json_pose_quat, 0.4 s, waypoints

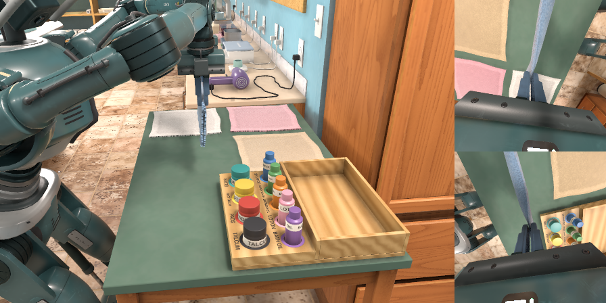R 421 25 225, 0 5 -100, 100 -2 0, 5. L 423 235 226, 0 -6 -100, -100 2 0, 5. Base. Camera 396 -853 522, 8 89 -45, 99 -11 -2
{"right": {"position": [0.421, 0.025, 0.225], "rotation": [0.020, -0.714, -0.700, -0.017], "gripper": 0.005}, "left": {"position": [0.423, 0.235, 0.226], "rotation": [0.021, 0.700, -0.714, 0.019], "gripper": 0.005}, "base": [0.000, 0.000, 0.000]}

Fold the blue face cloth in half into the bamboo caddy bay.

{"right": {"position": [0.438, 0.020, 0.247], "rotation": [0.021, -0.710, -0.704, -0.016], "gripper": 0.006}, "left": {"position": [0.438, 0.230, 0.248], "rotation": [0.020, 0.703, -0.711, 0.019], "gripper": 0.006}}
